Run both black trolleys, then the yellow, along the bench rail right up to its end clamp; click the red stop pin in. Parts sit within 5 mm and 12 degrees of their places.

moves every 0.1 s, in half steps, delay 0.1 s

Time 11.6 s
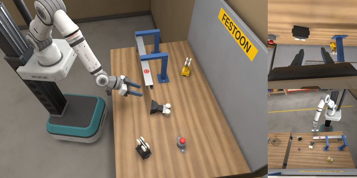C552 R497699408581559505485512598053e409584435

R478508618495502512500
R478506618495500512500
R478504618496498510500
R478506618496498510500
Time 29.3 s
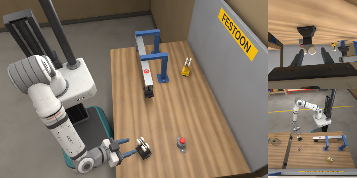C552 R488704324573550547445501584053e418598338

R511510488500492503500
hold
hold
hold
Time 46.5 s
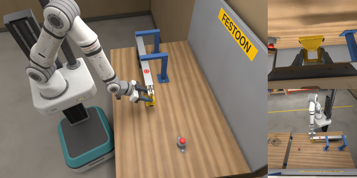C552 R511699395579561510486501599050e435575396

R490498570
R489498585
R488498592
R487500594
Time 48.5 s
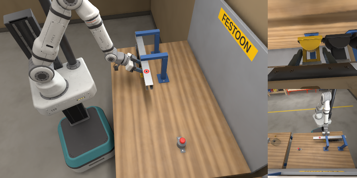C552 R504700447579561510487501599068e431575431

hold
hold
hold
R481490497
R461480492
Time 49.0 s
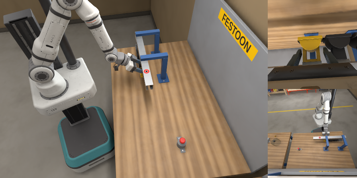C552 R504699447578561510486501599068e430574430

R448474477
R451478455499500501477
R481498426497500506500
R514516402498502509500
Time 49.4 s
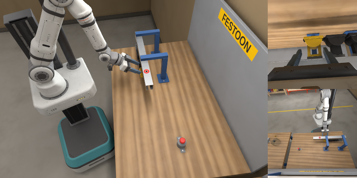C552 R494695440578562510486501599061e424569424

R534526387499502507500
R535524385500502506500
R534520387
R535516388500502503500
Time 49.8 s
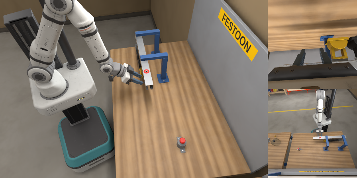C552 R500700417575566509487501599045e431572408

R536514387500502503500
R539510387501502501500
R541508388501502501500
R542506389
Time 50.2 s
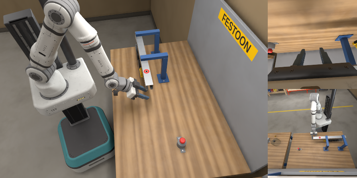C552 R508703393574567509488499599045e435576393

R544502391499502501500
R546500391
R549500393500504503500
R552498393500506503500
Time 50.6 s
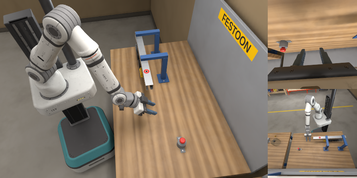C552 R518703369573567509489499599045e437581380

R557496394499508504500
R558496399499512504500
R557496411499514504500
R552496426497514503500
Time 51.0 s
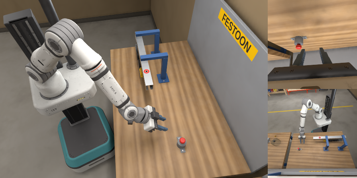C552 R530703347572570503496499600045e440588372

R542496446497512503500
R528498463499510501500
R513498482500506500500
hold
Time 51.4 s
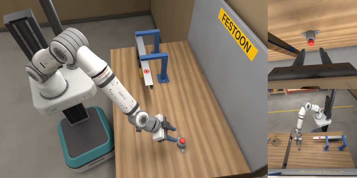C552 R538703336570571497504500600045e442592369

hold
R501498501
hold
hold
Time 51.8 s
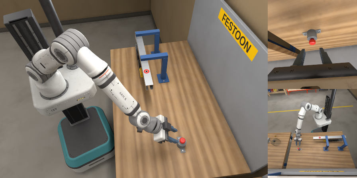C552 R538703336570571497504500600045e442592369

hold
hold
R499500501
hold
R499500501
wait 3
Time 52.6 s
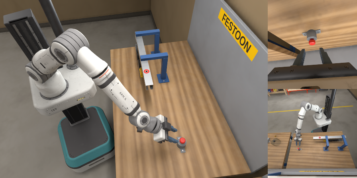C552 R538703336570571497504500600045e442592370

R508514500
R520528499500502500500
R528538499
R528540499
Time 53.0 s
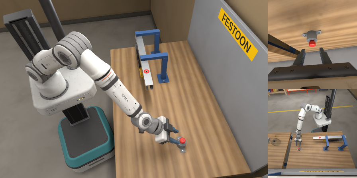C552 R542708336570571496505500600045e446597369

R525536499
R524528500
R523522499
R517518499
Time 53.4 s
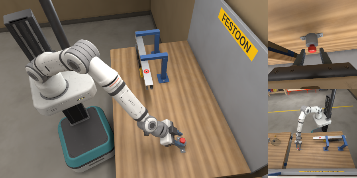C552 R547715336570571496505500600045e450604368

R510510498
hold
hold
R500498500501502499470
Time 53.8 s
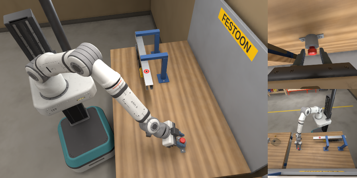C552 R548716336570571496505500600045e451605368

hold
R500500500500500500500
hold
hold
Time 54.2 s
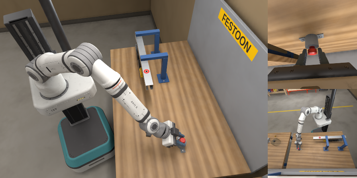C552 R548716336570571496506500600027e451605368

hold
hold
hold
R500478500
R499454501
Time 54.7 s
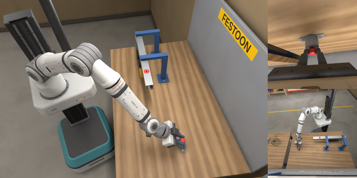C552 R548715336570571496506500600026e451604368

R497428503
R495418512500498500500
R482422540500492500500
R469432572501488499500
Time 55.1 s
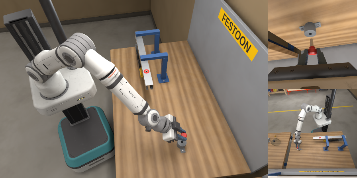C552 R547699339571571498503500600026e445593372

R463440594503486500500
R462446601503488500500
R460450602503490500500
R459452604501490499500
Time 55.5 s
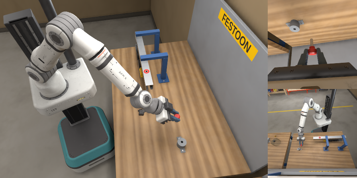C552 R539687360571570505495498600026e436580383

R458452605501488499500
R456452604501488499500
R456452604501488499500
R456454604500488497500
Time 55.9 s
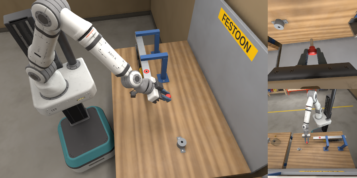C552 R530676382571569511487498599026e425569394

R455458602500488497500
R453460604501488499500
R450464604500488500500
R448470601500488500500
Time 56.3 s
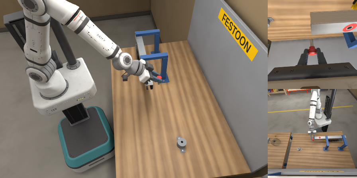C552 R520668404571568516479499598026e412562403

R449480591499488501500
R451492577497490503500
R460504555499492504500
R469508534499494504500
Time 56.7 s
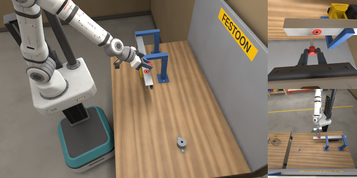C552 R509665420569570520472500596026e403558409

R485508513
R496504504
hold
hold
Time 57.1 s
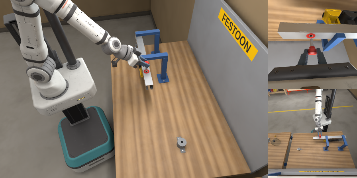C552 R507666422568571521471500596026e403558409

R500510497500500503500
R500520497499500504500
R501522499
R500522500499500501500
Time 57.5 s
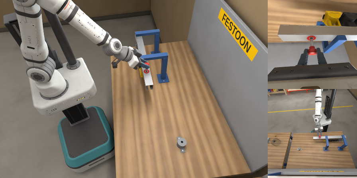C552 R507670422566572520471500596026e405559409

R500526500
R500530500
R500534500
R500536500
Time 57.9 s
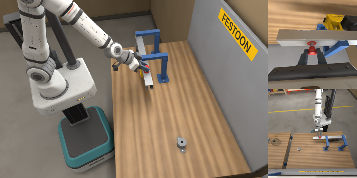C552 R507674422567572520471500596026e409560409

R500542500
R501540499
R500536500
hold
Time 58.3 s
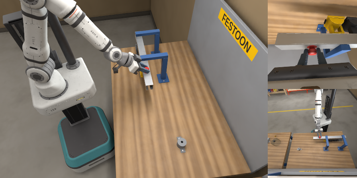C552 R507677422569570521471500596026e412561409

hold
R500522500
R500510500
R500502500
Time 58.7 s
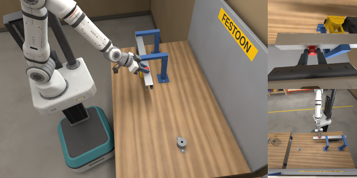C552 R507677422568571521471500596026e411561409

R500498500
hold
hold
R500498500500500500510
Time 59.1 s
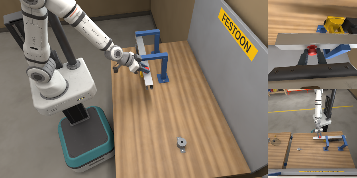C552 R507677422566572520471500596026e411561409

R500498500500500500508
hold
hold
R499496499500500500514
R487484496
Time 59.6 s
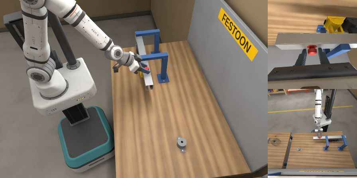C552 R507677422566572520471500596034e411561409

R474468493
R460450487
R453440486
R451436485
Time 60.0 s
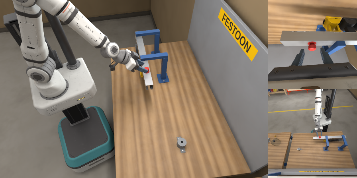C552 R501669420566572520471500596050e397556408

R454440485
R464454489
R474468493
R487484496
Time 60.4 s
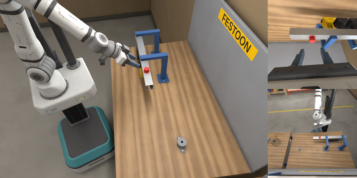C552 R493657417567572520471500596050e382554408

hold
hold
hold
hold
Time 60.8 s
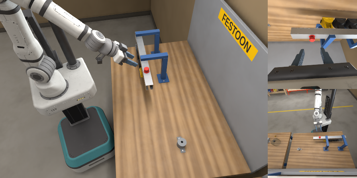C552 R492656417566572520471500596050e381554408

hold
hold
hold
hold
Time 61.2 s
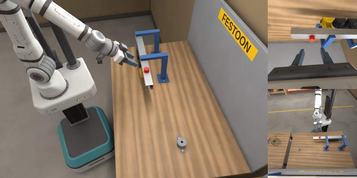C552 R492656417566572520471500596050e381554408

hold
hold
hold
hold
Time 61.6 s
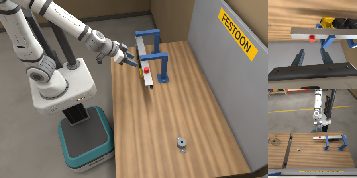C552 R492656417566572520471500596050e381554408

done
